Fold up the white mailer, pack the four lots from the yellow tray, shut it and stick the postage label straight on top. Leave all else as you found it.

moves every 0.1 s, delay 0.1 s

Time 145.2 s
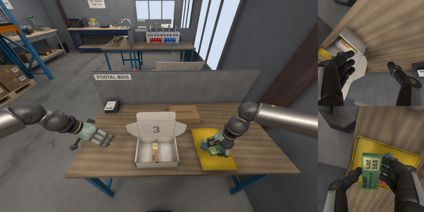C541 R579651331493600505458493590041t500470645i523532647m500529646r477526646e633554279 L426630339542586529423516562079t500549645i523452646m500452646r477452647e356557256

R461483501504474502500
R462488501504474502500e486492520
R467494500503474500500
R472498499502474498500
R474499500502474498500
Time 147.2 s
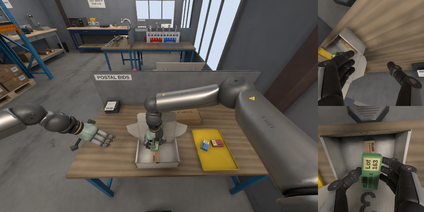C541 R494651340500600500400500496041t500470645i523532647m500529646r477526646e559549322 L427631339542586529423516562079t500549645i523452646m500452646r477452647e357557256

R501500500
R500517498
R501534497
R502542497
R502540499
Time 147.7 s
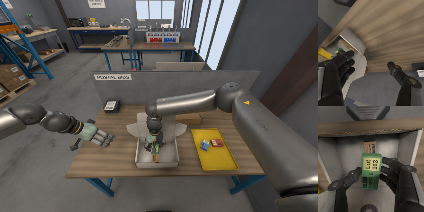C541 R494658340500600500400500496041t500470645i523532647m500529646r477526646e558555322 L427631339542586529423516562079t500549645i523452646m500452646r477452647e356558256

R502529499
R502517499500500500500t500510498i500491499m500494499e491509500
R501507499t500503500i500497500m500498500r500499500
Rt500499500i500501500m500501500r500501500
hold
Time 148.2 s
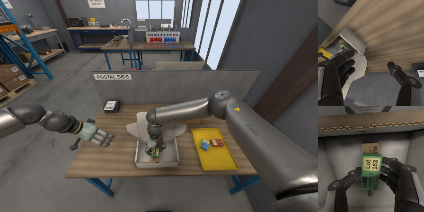C541 R495672340500600500400500497042t500470645i523532647m500529646r477526646e555562322 L427630339542586529423516562079t500549645i523452646m500452646r477452647e356558256

R501500499t500499500i500501500m500501500r500502500
Ri500501500m500501500
Rt500497500i500503500m500503500r500503500
hold
hold
Ri500500499r500503500
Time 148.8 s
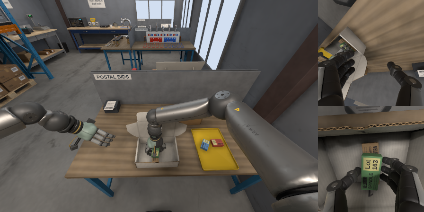C541 R495672340500600500400500497047t500467645i523535647m500532646r477529646e555562322 L427630339542586529423516562079t500549645i523452646m500452646r477452647e356558256

Rt500499500i500498500r500503501
Rr500503501
hold
hold
Rr500501500
hold
R502499499
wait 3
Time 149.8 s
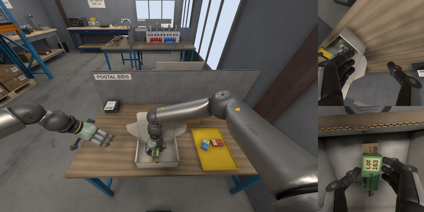C541 R495672340500600500400500497050t500466645i523534647m500533646r477533647e555562322 L427630339542586529423516562079t500549645i523452646m500452646r477452647e356558256

R502475499
R504453498
R509449497
R515457494t500498500i500501500m500502500r500501500
R521471493500498501500t500497500m500503500r500502500
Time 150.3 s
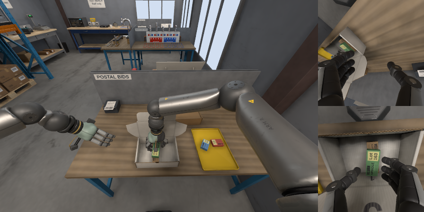C541 R497655339500600500400500497050t500466645i523534647m500533646r477533647e561553322 L427630339542586529423516562079t500549645i523452646m500452646r477452647e356558256

R527483492501496502500t500498500m500502500e529485496
R539489490502495502500t500496500i500504500m500504500r500504500
R550490488502495503500t500498500i500501500m500501500r500502500
R557491487502495503500t500495500i500504500m500504500r500504500
R562493487502495503500t500498500i500501500m500501500r500501500
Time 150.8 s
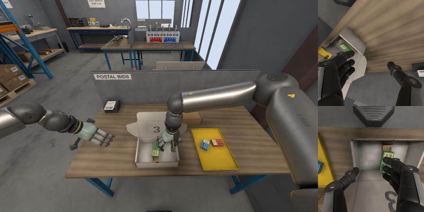C541 R517646334495600503401496489056t500462645i523536647m500536646r477536647e582545318 L427630339542586529423516562079t500549645i523452646m500452646r477452647e356558256

R558495490501495503500t500495500i500505500m500505500r500504500e558494471
R554497494501493502500t500495500i500506500m500506500r500505500
R542498500502486501500i500505500r500505500
R531501505502480500500m500503500
R525501511503476499500
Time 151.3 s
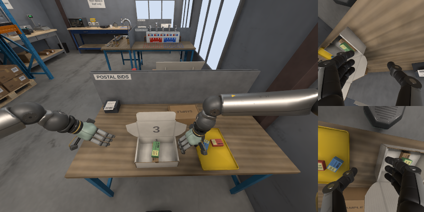C541 R543644331490599505405492471068t500457645i523542647m500542646r477542647e611543303 L426630339542586529423516562079t500549645i523452646m500452646r477452647e356558256

R525502516503475498500
R525503519503475498500
R524504521503475499500
R524504522503474499500e503497497
R524504522503474499500e499496500
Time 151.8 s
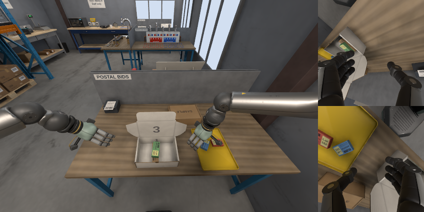C541 R556646341490599506428497431069t500456645i523542647m500543646r477542647e617543298 L426630339542586529423516562079t500549645i523452646m500452646r477452647e356558256

R524504521503474498500
R525506517503475498500
R529506514502476498500
R537508511501477497500e505507496
R546512510500479496500e506511496
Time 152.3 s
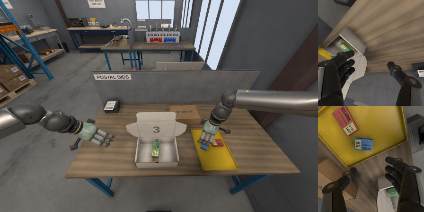C541 R569649350490599506463502407069t500456645i523543647m500543646r477542647e618543297 L426630339542586529423516562079t500549645i523452646m500452646r477452647e356558256

R554517509498481495500e504514498
R558519508498482494500e503514499
R554519504498484493500e503517499
R533511502499490496500e501513500
R512504499e500505501
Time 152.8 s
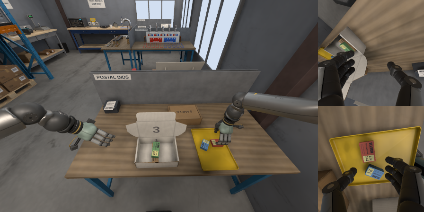C541 R599659355499600500499500400069t500456645i523543647m500543646r477542647e621549294 L426630339542586529423516562079t500549645i523452646m500452646r477452647e356558256

hold
R499499499
R500502500500500499500
R503516503500498499500
R505529505500496500500t500501500i500498500m500498500r500498500
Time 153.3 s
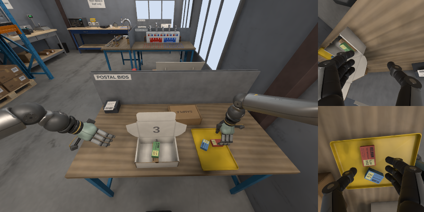C541 R600661356500600500501500400069t500456645i523543647m500543646r477542647e621551295 L426630339542586529423516562079t500549645i523452646m500452646r477452647e356558256

R504528503t500504500
R502520500501498500500t500502500i500499500r500499500
R500514499501499500500t500501500m500499500
R500512498t500504500i500497500m500497500r500497500
R500511498t500501500i500499500m500499500r500499500
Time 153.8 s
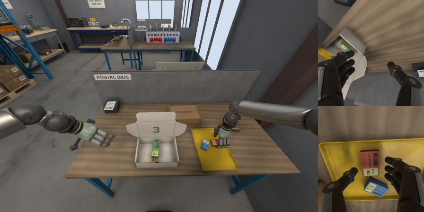C541 R601673357500600500505500400065t500458645i523541647m500541646r477541647e618558298 L426630339542586529423516562079t500549645i523452646m500452646r477452647e356558256

R500511499t500504500i500495500m500495500r500495500
R500507500t500504500i500498500m500497500r500498500
R500502499t500511499i500495500m500494500r500495500
Rt500502500i500498500m500498500r500498500
Rt500504500i500497500m500497500r500497500
